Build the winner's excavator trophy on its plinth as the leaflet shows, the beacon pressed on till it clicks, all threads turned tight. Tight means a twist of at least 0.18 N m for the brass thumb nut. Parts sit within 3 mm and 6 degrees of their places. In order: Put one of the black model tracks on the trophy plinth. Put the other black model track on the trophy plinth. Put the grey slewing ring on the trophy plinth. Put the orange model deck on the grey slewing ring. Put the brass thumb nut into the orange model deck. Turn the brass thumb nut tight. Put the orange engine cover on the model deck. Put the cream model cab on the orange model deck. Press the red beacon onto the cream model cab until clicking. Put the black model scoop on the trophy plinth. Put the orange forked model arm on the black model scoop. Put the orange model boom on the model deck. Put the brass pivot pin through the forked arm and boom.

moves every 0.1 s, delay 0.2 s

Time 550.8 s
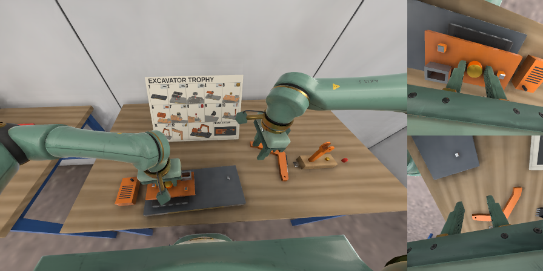C551 R545595309500600500495500600042e613528290 L470616290500600500403500477034e397555290

L501499499499446500500
L501499500499445500500e502494502
L500500500500445501500
L500500499500446500500
L500499499500446500500
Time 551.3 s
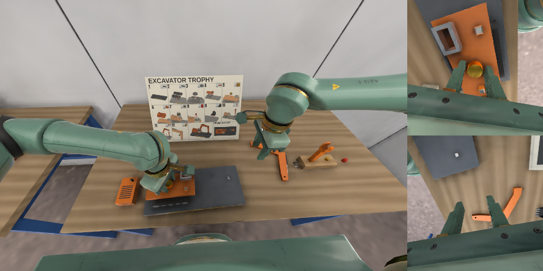C551 R545595309500600500495500600042e613528290 L470616290500600500469500405034e397551291

L500499500499446500500
L500500500499446500500e501496501
L500499500500445500500
L500499499500446500500
L500500499500446500500
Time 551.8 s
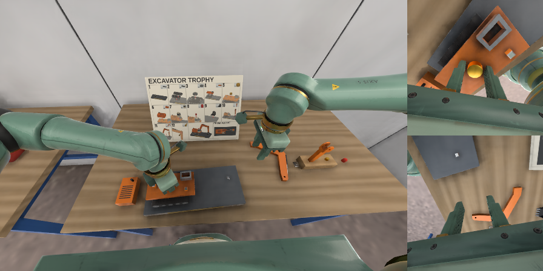C551 R545596309500600500495500600042e613528290 L470616290500600499566499425034e398547292

L500500500500446500500
L500500500499445500500e501495502
L500499500499445500500
L500499499500449500500
L500499499500469500500
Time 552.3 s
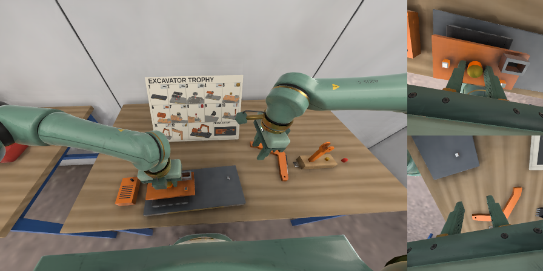C551 R545595309500600500495500600042e613528290 L470616290500600499598500518034e399543293

hold
hold
L500500500500500500466
hold
L500500499
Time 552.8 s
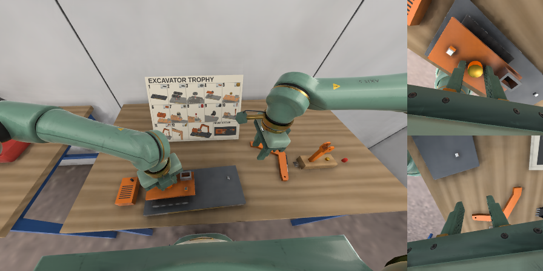C551 R545595309500600500495500600042e613528290 L470616290500600499585500553032e400541294

hold
L500500499500504500500
L500500499500523500500
L500500499500543500500e498508498
L500500499500553500500
L500500499500555500500
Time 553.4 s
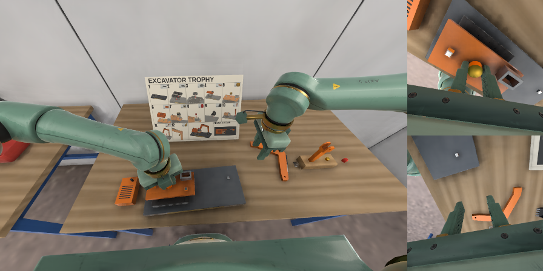C551 R545595309500600500495500600042e613528290 L470616290500600499592500540025e399541294

L500500499500554500500
L500500499500554499500
L500500499500554499500
L500500499500554499500e497511496
L500500499500554499500
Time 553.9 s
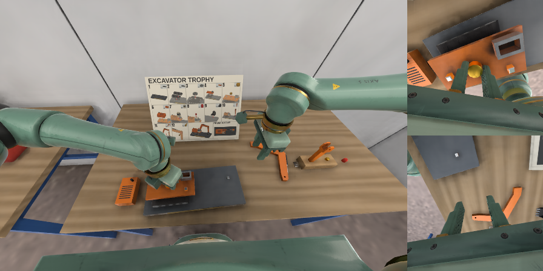C551 R545595309500600500495500600042e613528290 L470616290500600499582500443025e399545293

L500500499500554499500
L500500499500554500500
L500500499500554500500
L500500499500554500500
L500500499500554500500
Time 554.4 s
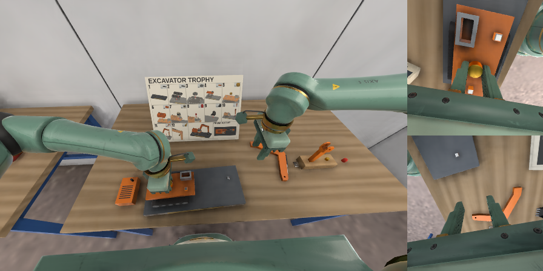C551 R545595309500600500495500600042e613528290 L470616290500600499494499400025e398550292

L500500499500554499500
L500500499500554499500e498511496
L499500499501555499500
L500500500501555499500
L500500500500554499500
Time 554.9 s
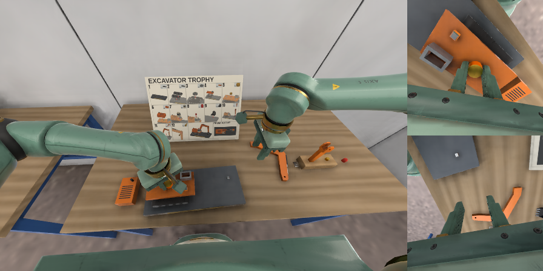C551 R545595309500600500495500600042e613528290 L470616289500600499412499453025e397553290

L500500500500554499500
L500500500500555499500
L500500499500553499500
L500500499500553499500e498511494
L500500499500554499500
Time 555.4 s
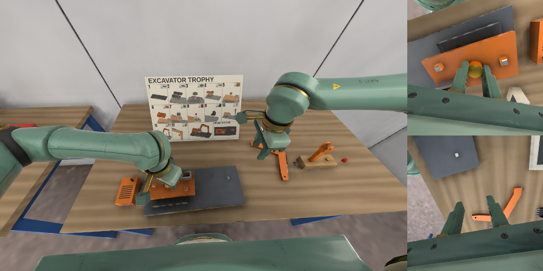C551 R545595309500600500495500600042e613528290 L470616290500600499415500552025e397557289

L500500499500555499500
L500500499500555499500
L500500499500554499500
L500500499500551500500
L499500499500531500500
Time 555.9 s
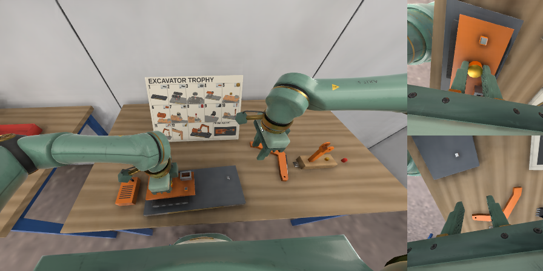C551 R545596309500600500495500600042e613528290 L470616290500600500499500600025e397562287

L499500499500511500500
L499500499500502500500
hold
hold
L500500499500499500510
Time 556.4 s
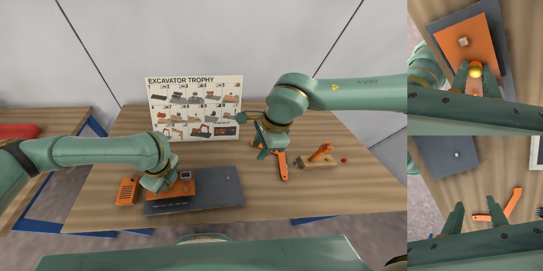C551 R545596309500600500495500600042e613528290 L470616290500600499547500588025e397564286

L500500499500499500509
hold
hold
L500500500500496500500
L500500500500477500500e499500500
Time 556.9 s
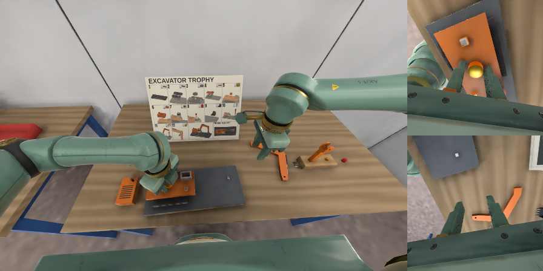C551 R545596309500600500495500600042e613528290 L470617289500600499546500589034e397564286

L500499500500457500500
L500499500500448500500
L500499500500446500500
L500500500500445500500
L500500499500446500500e500494503
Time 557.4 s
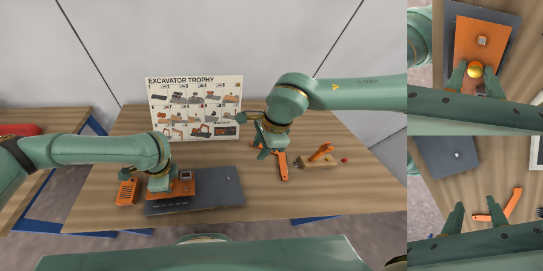C551 R545595309500600500495500600042e613528290 L470616290500600499484501599034e397562287

L500499499500446500500
L500499499499446500500
L500499500499445500500
L500500500500446501500e501494503
L500500500500446501500
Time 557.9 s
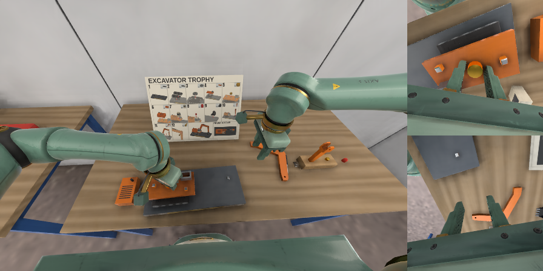C551 R545595309500600500495500600042e613528290 L470616289501600499407501537034e397557289

L500500499500446500500
L500499499500446500500
L500499500499446500500
L500499500499445500500
L500500499500445500500e501495502
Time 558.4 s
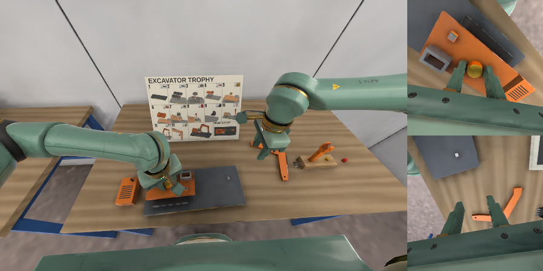C551 R545595309500600500495500600042e613528290 L470616289501600500420500440034e397553290

L500500499500446501500
L500499499499447500500
L500499500499446500500
L500499500500445500500e501495501
L500500499500446501500
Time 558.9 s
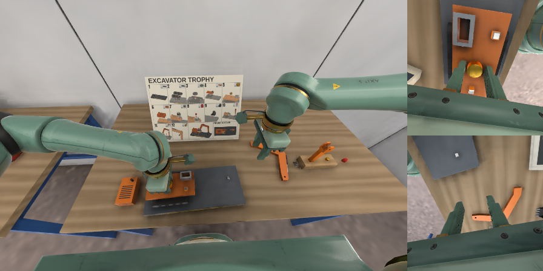C551 R545595309500600500495500600042e613528290 L470616289501600499510499401034e398549292

L500500499500446500500
L500499500500445500500
L500499500499445500500
L501500500499445500500e501494502
L500500499500447500500
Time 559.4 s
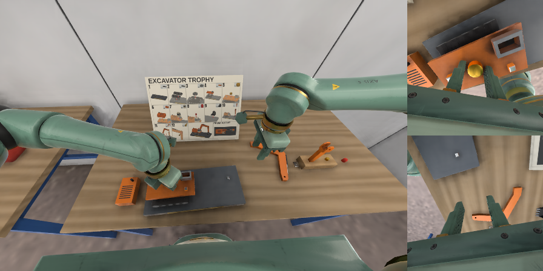C551 R545595309500600500495500600042e613528290 L470616290500600500591500458034e399546293

L500499499500446500500
L500499499500450500500e501496501
L500500500500469500500
L500500500500488500500
hold
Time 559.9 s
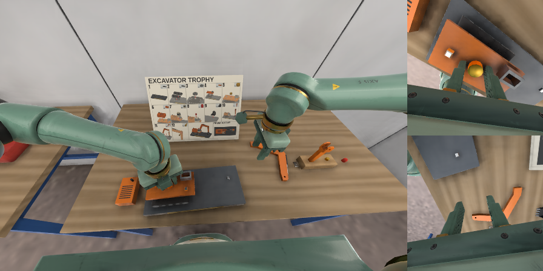C551 R545595309500600500495500600042e613528290 L470616289500600500587500550034e399542294

L500499499500501500466
L500499500500501500500
hold
hold
L500500500500504500500
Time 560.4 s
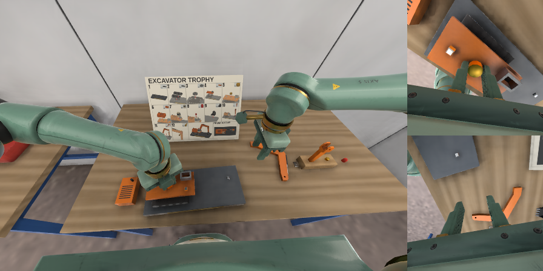C551 R545595309500600500495500600042e613528290 L470616290500600499584500554025e399542294

L500500500500523500500
L500500500500543500500
L500500500500552500500
L500500500500554500500
L500500500500554500500
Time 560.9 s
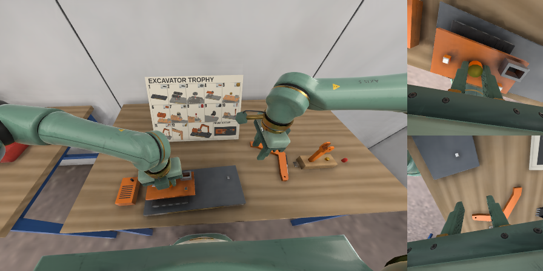C551 R545595309500600500495500600042e613528290 L470616290500600499599500513025e399543294

L500500500500554499500e497511496
L500500500500554499500
L500500500500555499500
L500500500500555499500
L500500500500555499500
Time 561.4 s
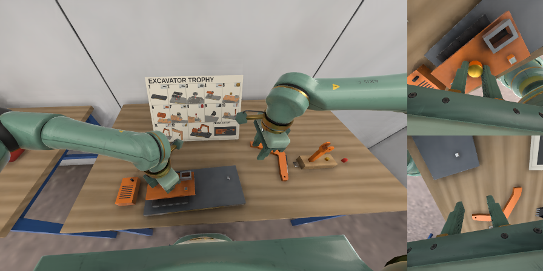C551 R545595309500600500495500600042e613528290 L470616290500600499563499422025e398547293

L500500500500554499500
L500500499500554500500
L500500499500554500500
L500500499500554499500e499511496
L500500499500555499500
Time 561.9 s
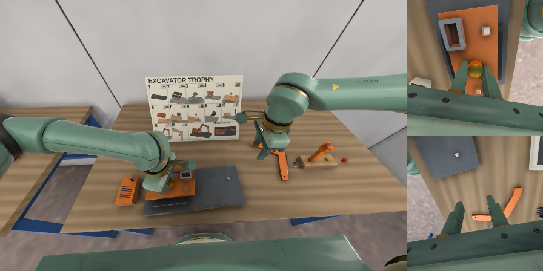C551 R545595309500600500495500600042e613528290 L470616290500600499465499406025e398550291

L500500499501554499500
L500500499501555500500
L500500499501555500500
L500500499500554499500
L500500499500554499500
